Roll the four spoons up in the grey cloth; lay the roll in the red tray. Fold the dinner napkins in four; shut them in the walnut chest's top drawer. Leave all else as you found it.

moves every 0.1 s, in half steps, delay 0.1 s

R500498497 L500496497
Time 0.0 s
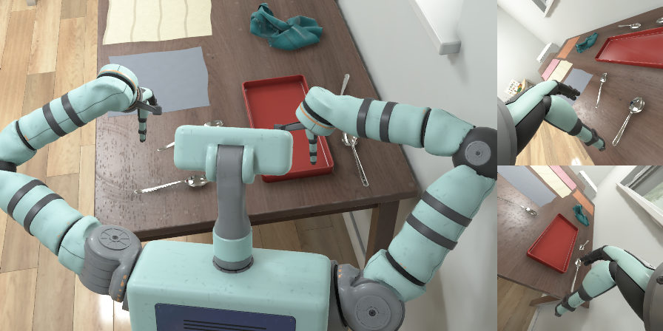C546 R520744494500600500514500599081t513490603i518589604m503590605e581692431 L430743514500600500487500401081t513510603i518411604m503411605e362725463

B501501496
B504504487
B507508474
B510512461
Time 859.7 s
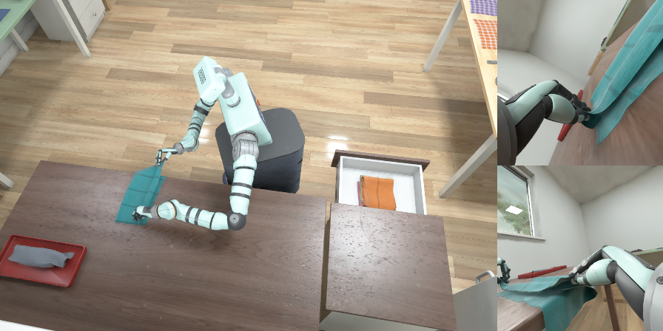C558 R368864479461526412418446520000t512536605i521540605m503540606e411883584 L353863406443580484582554481000t512467605i519462604m505459606e469838392

R501496503501500503500
hold
hold
R504498500 L504498500501500503500
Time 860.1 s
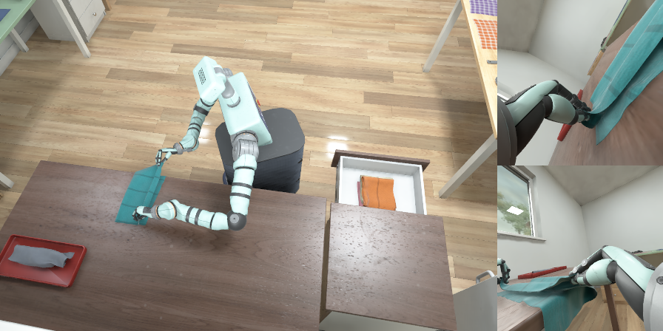C558 R368864479461526412419445520000t512536605i521540605m503540606e411883585 L353863406443581484582554481000t512467605i519462604m505459606e469838392

R509500501 L509498501
R514502500 L513500501
R517502499501500503500e500500500 L516500501499500502500
R514500500 L514500500
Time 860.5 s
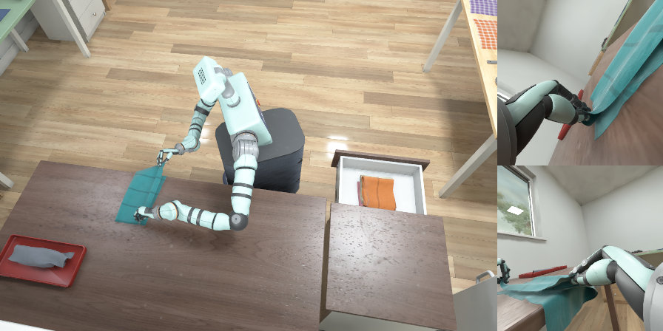C558 R370865479461526412419445520000t512536605i521540605m503540606e412884584 L355864405442580484581555481000t512467605i519462604m505459606e471839392

R509500501 L509500501501500503500
R506500502
hold
L503496502
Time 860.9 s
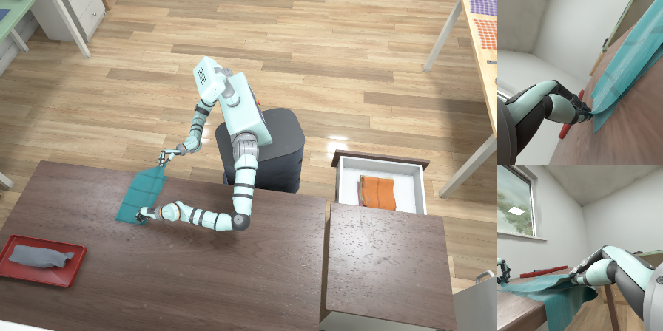C558 R372866478461526412419444519000t512536605i521540605m503540606e412884584 L357864405441579484580556481000t512467605i519462604m505459606e473840392

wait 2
Li497508496
Rt501509497i496496498m501500498 Lt502490496i499501499m499501498
Rt501494500i498508501m500513501 Lt501504499i499490501m499489499
Rt501483499i498518501m500519499 Lt501514500i499480502m499484500
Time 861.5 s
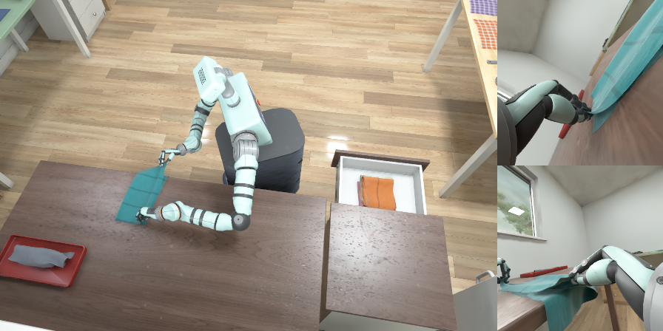C558 R372866478461526412419444519000t512536605i521541605m503540606e412884584 L357864405441579484580556481000t512467605i520462604m504459606e474840392

Rt502483499i499519499 Lt501517500i499480501m500485500
Rt501485499i499514498m501512499 Li499484500m500487500
Rt500493500i499508499m501505500 Lt500506499i499493499m500493499
Rt500497500
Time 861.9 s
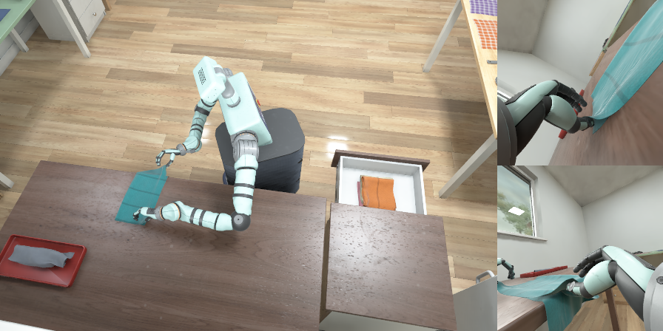C558 R372866478461526412419444519025t513521605i518557605m503558605e412884584 L357864405441579484580556481026t513481605i519442606m504442606e474840392

hold
hold
hold
Lm500501500
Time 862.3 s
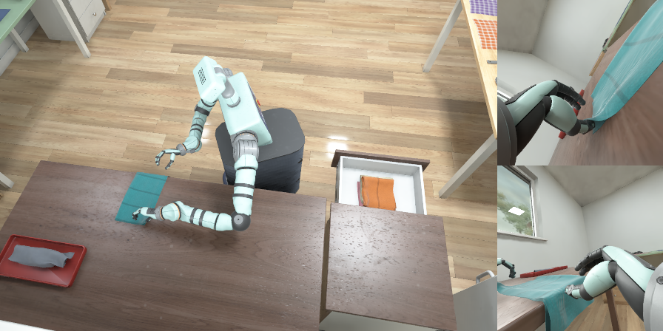C558 R372866478461526412419444519030t513518605i518561605m504561605e412884584 L357864405441579484580556481031t513482604i518439605m503439605e474840392

hold
hold
hold
hold
